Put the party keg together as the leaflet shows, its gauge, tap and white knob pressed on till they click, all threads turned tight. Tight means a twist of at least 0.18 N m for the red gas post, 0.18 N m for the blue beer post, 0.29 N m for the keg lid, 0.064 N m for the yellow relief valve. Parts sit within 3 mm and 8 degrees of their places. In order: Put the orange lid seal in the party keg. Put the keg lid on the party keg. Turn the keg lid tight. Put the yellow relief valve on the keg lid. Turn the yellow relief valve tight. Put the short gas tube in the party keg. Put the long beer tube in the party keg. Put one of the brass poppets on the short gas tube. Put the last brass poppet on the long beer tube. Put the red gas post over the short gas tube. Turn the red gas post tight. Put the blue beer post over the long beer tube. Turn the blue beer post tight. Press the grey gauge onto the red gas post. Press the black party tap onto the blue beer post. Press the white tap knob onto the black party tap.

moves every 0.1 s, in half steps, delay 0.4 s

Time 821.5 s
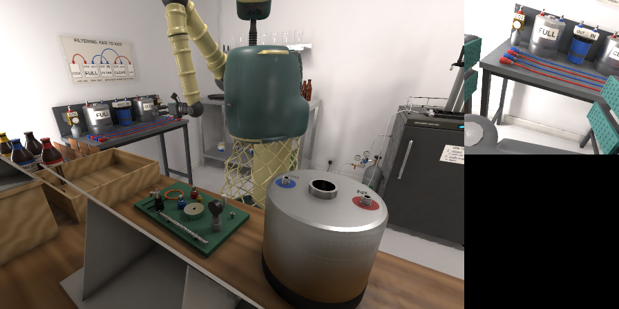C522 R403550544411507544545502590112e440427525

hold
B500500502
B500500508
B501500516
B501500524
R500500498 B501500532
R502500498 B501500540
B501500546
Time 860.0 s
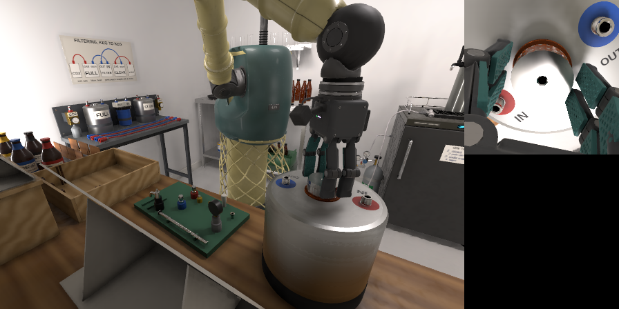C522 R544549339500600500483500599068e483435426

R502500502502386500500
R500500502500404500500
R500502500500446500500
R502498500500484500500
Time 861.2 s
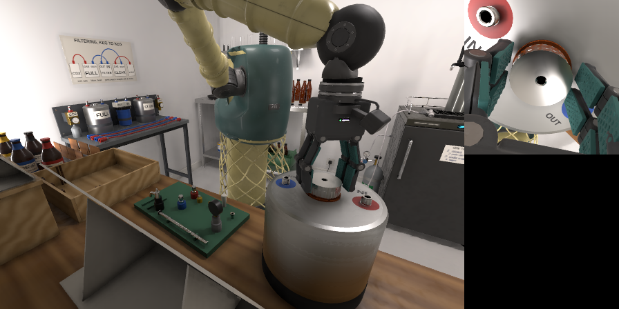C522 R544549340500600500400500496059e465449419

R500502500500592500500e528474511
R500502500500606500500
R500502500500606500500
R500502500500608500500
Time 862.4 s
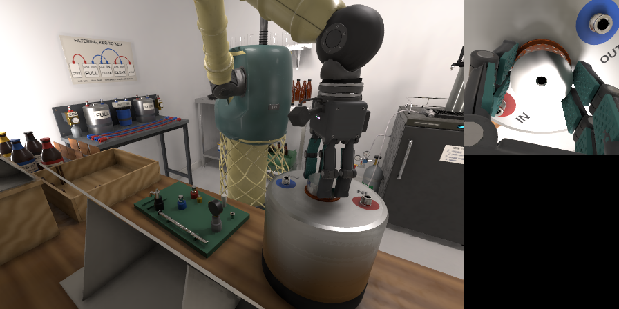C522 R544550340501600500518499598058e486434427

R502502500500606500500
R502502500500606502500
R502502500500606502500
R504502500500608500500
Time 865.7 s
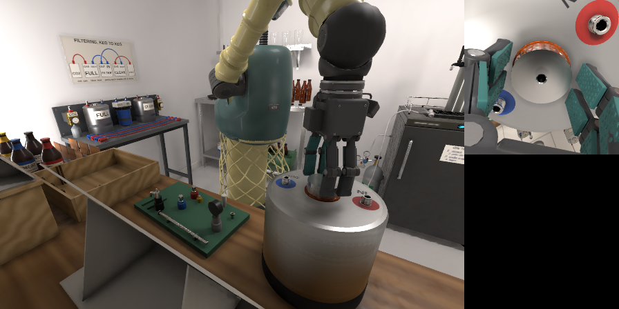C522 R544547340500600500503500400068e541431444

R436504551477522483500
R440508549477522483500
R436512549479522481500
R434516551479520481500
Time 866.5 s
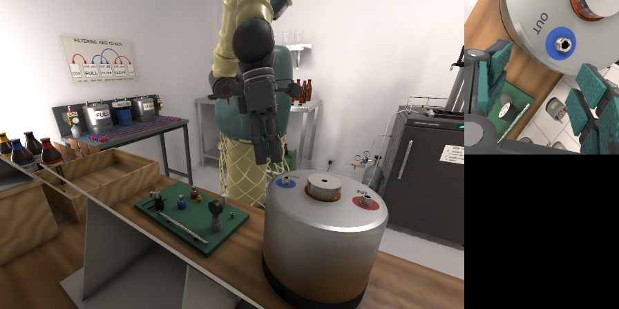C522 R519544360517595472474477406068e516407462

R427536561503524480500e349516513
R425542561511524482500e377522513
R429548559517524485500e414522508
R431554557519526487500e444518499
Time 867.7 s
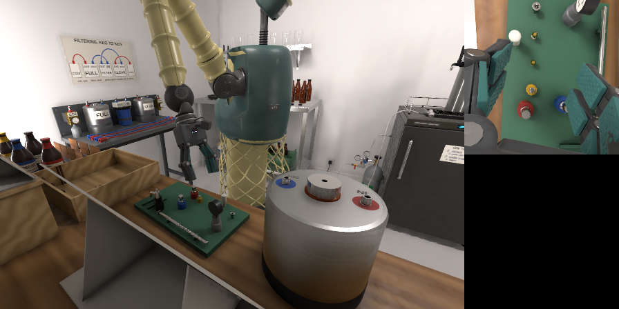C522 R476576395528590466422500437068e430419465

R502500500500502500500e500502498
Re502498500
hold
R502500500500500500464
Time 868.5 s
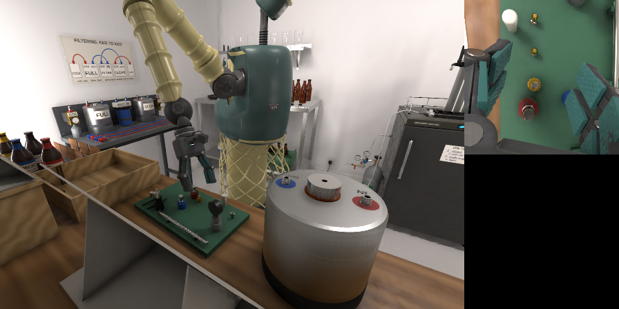C522 R475583396527590465421500439068e421426463

R502540500
R502528500
R502514502
hold
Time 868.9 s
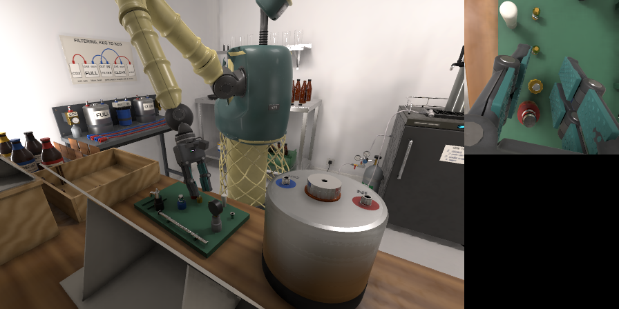C522 R475589396527590466421500438032e417432460

hold
hold
R500500500
hold
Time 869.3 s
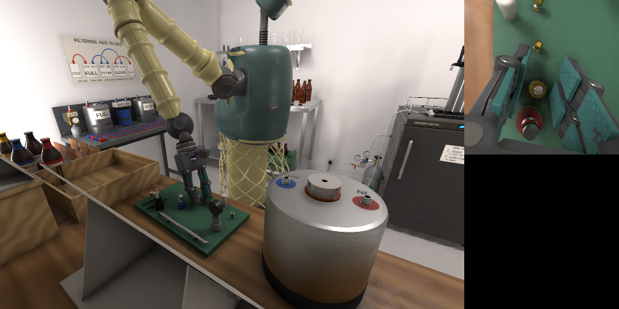C522 R476594396527590466421500438032e410441457

R500500500500500500476
hold
hold
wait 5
R502494500
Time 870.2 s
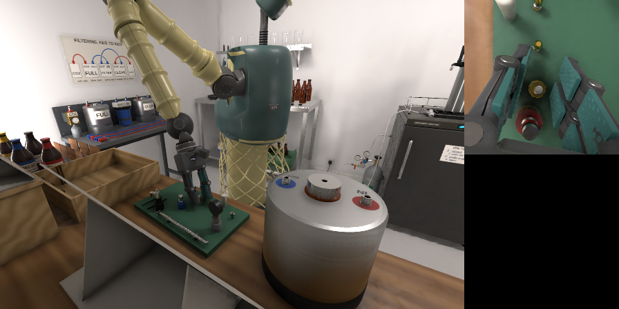C522 R475594396528590466421500438032e410441457

R502472500
R506448498
R516426491
R529412481
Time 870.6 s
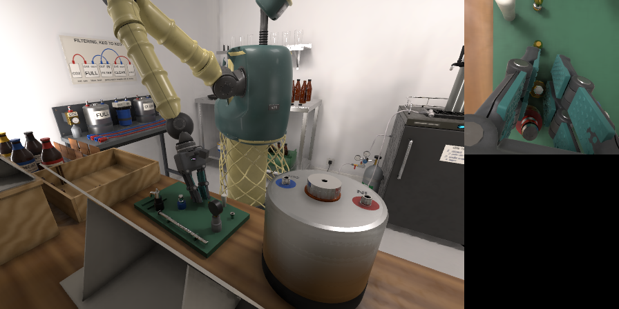C522 R475594396528590466421500438016e410441457

R543412470500498502500
R554418460
R560428453500498500500e654434503
R562432449e646450505
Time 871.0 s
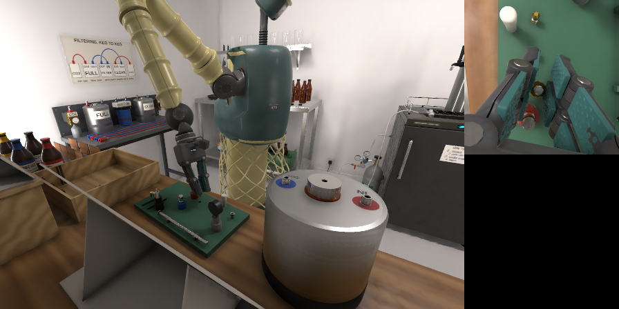C522 R477584395528590465421500438016e420429461

R564438449e640464504
R568442447e634474506
R571446445498498500500e626486504
R573450443e616494503
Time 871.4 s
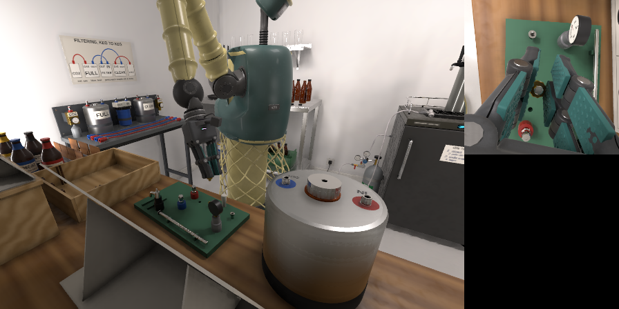C522 R487567387527590466422500438016e454409462

R573452441500498498500
R573456443
R575456441
R577460441498498500500
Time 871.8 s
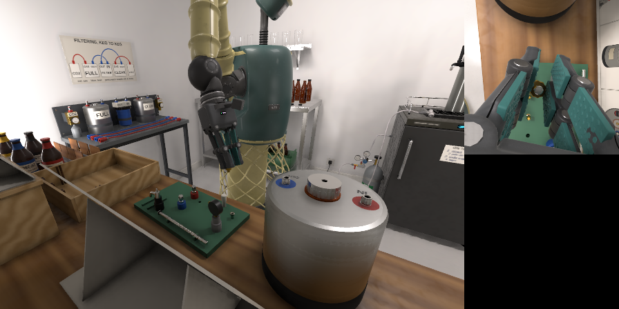C522 R501554375527590466422500437016e485403463

R575464441
R575468439
R577472437
R577478439498498500500
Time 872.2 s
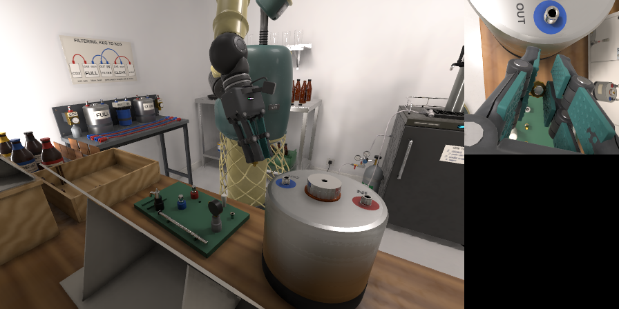C522 R517544362528590467423500437016e509405463

R571488445
R556498456
R533510471
R515518487500500498500
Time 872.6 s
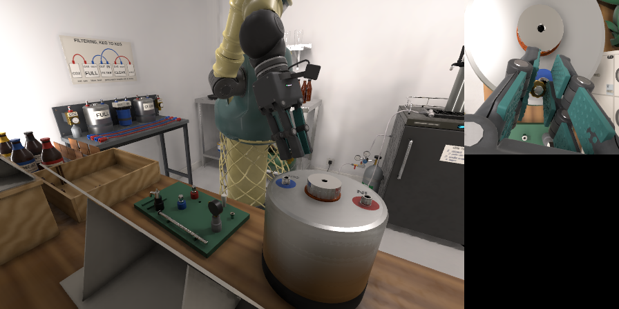C522 R535537347528590467423500436016e529412461

R504512496
hold
hold
hold
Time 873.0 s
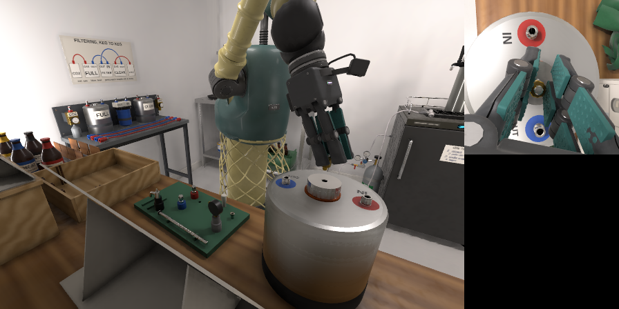C522 R545537339527590466424499436016e535416457

hold
R496504500
R492508500
R494512500
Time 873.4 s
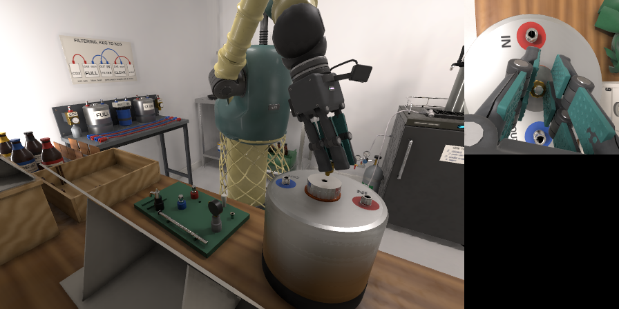C522 R546539338528590467424500435016e534417456

R498512500
R502512502
R502512502
hold
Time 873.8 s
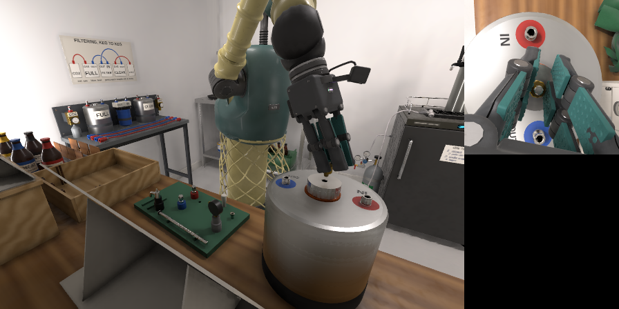C522 R545540338528590467424500435016e533417455

hold
R500500500
hold
hold
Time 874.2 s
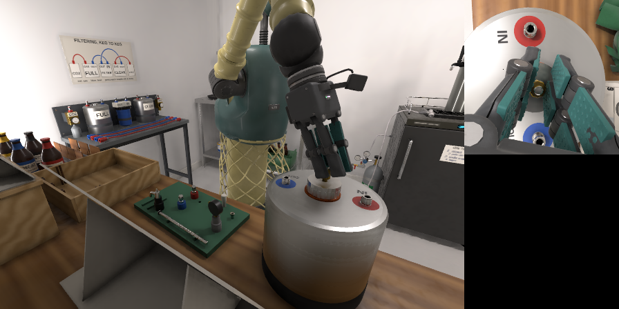C522 R545542338528590466424500436016e533418454

hold
R500500500500500500514
hold
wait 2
R502496502
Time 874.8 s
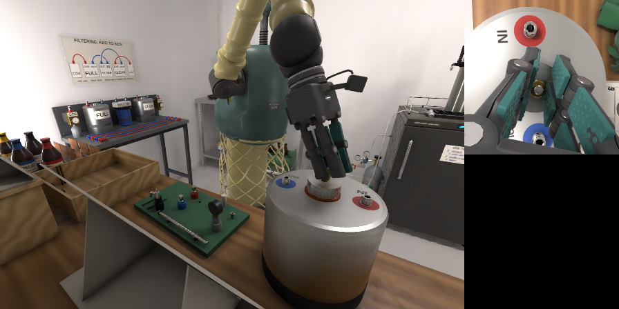C522 R545542338528590467424500435016e533418454

R500480502
R500458502500496500500
R500458502502478504500
R500474504506458506500
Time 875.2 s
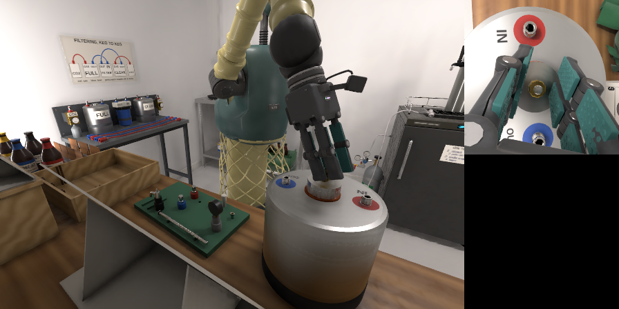C522 R545543338528590467424500435030e533418453

R498488500508446508500
R498492500506442510500
R500490502506442510500
R502488504506442510500
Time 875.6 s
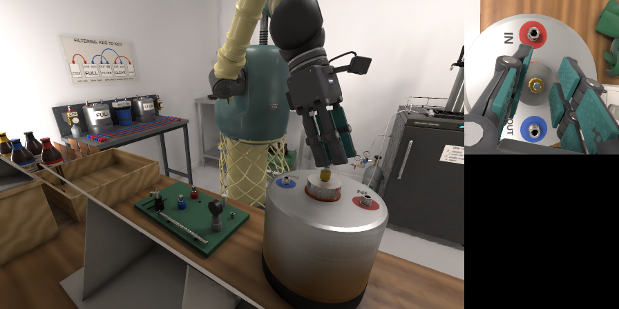C522 R545535339531591473435499424030e530416455

R500490502504442510500
R498492502502442510500
R498490502499442512500
R498488502499442512500
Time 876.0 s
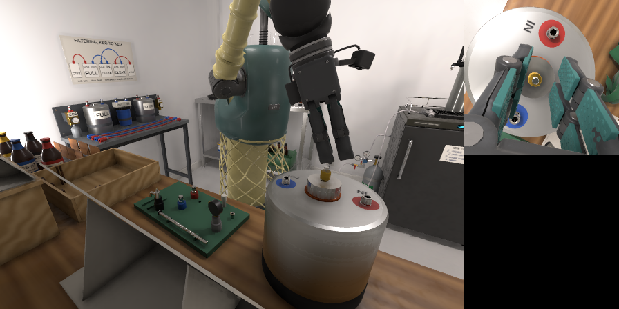C522 R545533339532594489468500405030e524418450

R500488504497442512500
R498492502497442512500
R498492504496442510500
R498494504496442510500
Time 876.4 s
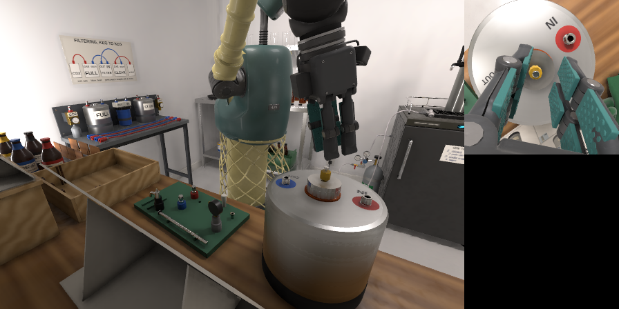C522 R544531339526597502512499401030e520420445

R496498502494444510500
R496506502494442510500
R498510500492442508500
R498510500492442506500
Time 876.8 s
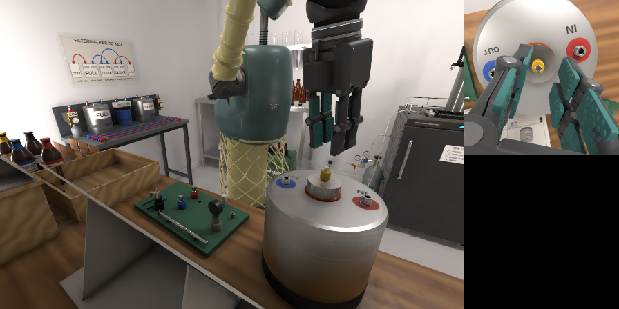C522 R544529340516598509553499415030e519422443

R498508502490442506500
R500508502490444506500
R500510500490450504500
R500510500490454502500
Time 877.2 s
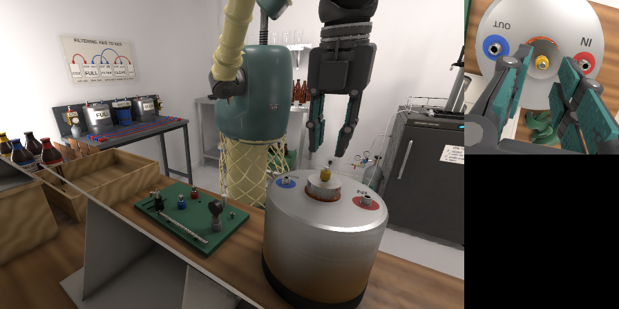C522 R543531340506599508584500446030e517422442

R500514500494468502500
R500516500496482502500
R502512500498492500500
hold
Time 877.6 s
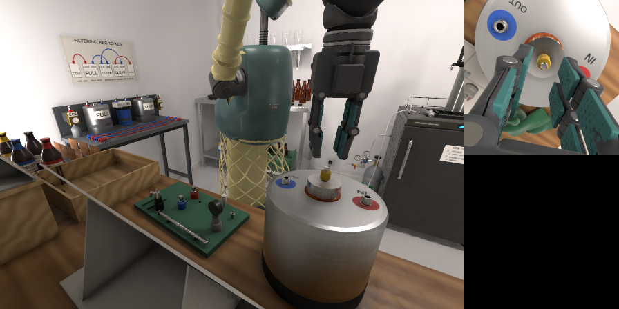C522 R543533340500600501599500488030e513421442

hold
R500500500
hold
hold
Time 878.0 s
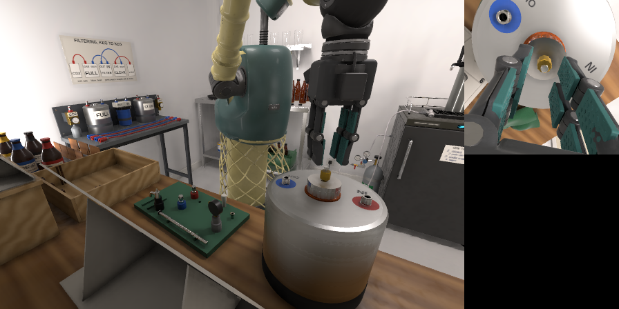C522 R543536340500600500600500497030e512421442

hold
hold
R504522500
R506542500
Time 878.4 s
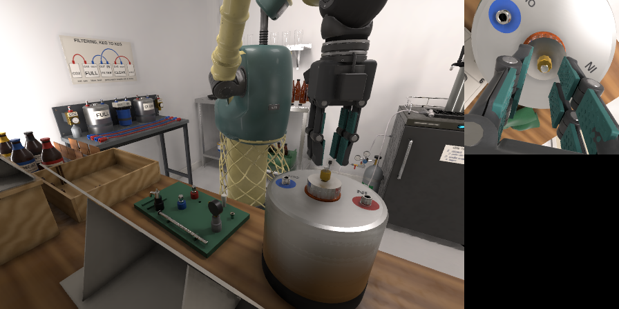C522 R543536340500600500600500496030e512421442

R506544500
R504530500
R500516504
hold
R500500500
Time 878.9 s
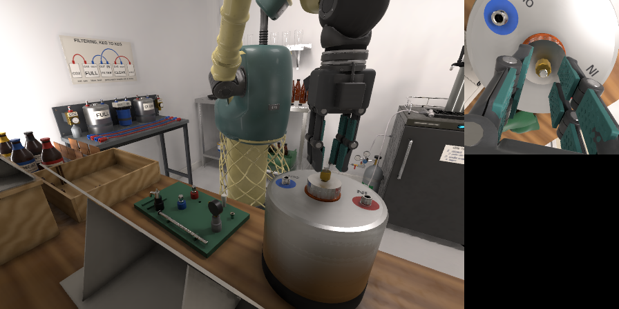C522 R543540340500600500600500496030e513423440

hold
hold
hold
R500498500
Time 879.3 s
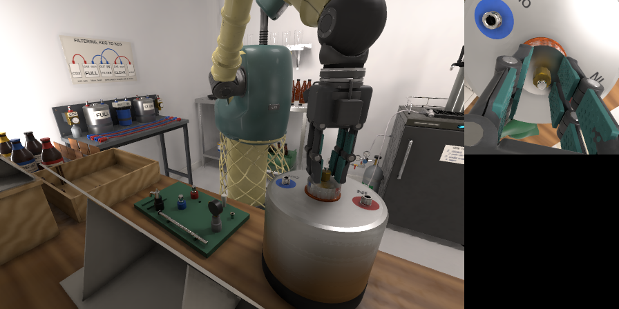C522 R544545340500600500600500496030e514424439

R500496500
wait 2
R500500502
hold
R500500500500500500477
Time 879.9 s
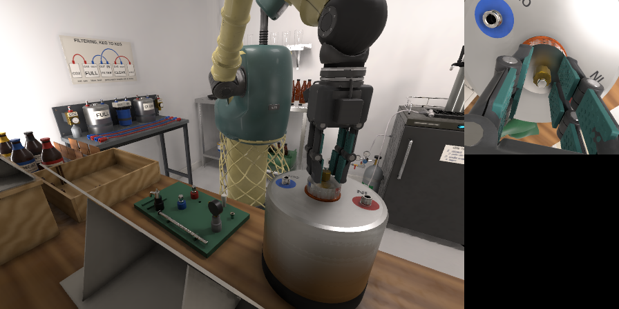C522 R544544340500600500600500496030e514424439

hold
hold
R500500502
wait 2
R500500502500524500500
